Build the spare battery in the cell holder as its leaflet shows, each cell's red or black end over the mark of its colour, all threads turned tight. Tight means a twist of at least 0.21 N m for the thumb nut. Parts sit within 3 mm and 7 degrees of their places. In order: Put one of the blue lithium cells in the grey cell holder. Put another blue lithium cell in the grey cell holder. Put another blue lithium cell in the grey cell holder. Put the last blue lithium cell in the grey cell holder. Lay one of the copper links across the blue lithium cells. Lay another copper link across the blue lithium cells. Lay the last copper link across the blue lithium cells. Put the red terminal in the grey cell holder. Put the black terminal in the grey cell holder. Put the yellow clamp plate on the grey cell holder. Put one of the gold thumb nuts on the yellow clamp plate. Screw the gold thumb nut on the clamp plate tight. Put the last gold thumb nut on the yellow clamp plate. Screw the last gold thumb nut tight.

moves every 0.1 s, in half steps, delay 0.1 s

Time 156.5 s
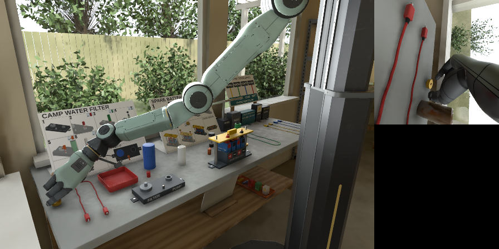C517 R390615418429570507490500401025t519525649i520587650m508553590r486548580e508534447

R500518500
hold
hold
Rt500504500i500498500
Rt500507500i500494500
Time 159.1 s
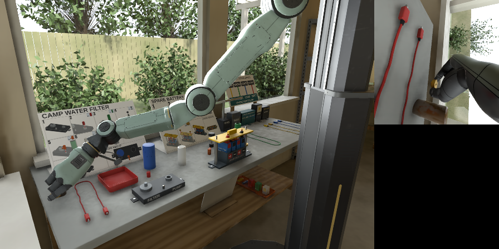C517 R390609417429570507490500401011t519535648i521577650m508554576r486552567e511538448

R500454500
R500428500
R500412500
R498404500
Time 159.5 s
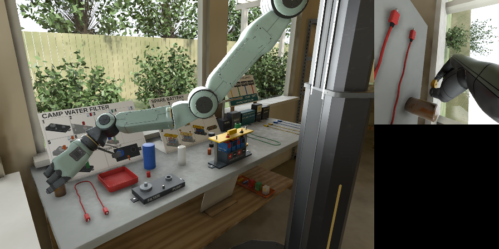C517 R390600417429570507490500401011t519535648i521577650m508554576r486552567e515540448

R500410500
R500424498
R498444500
R498470500
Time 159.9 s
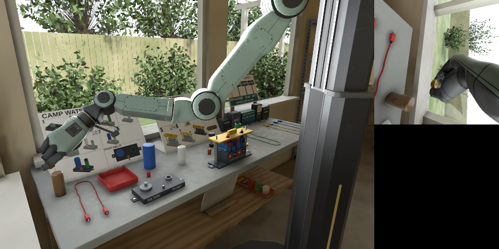C517 R391581417429570507490500401011t519535648i521577650m508554576r486552567e516541448

hold
hold
hold
hold
B499500499
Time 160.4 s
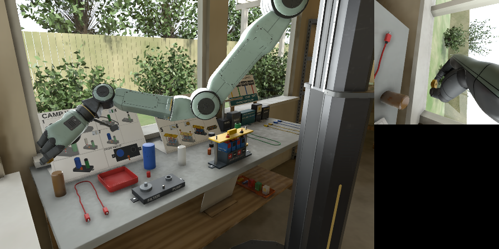C517 R390577417429570507490500401011t519535648i521577650m508554576r486552567e516541448

B494500496
B487500492
B480500488
B474500485
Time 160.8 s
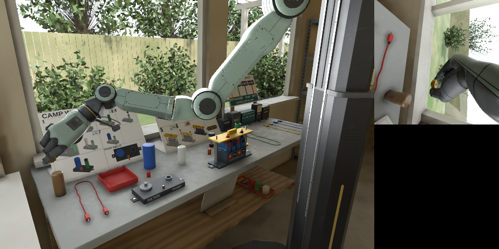C517 R393578421430571508488500401011t519535648i521577650m508554576r486552567e521541449

Rt503517496i503483495 B467501481
Rt502511498i502489497 B462501477
R502498502t502509498i501491498 B457501474
B452501471
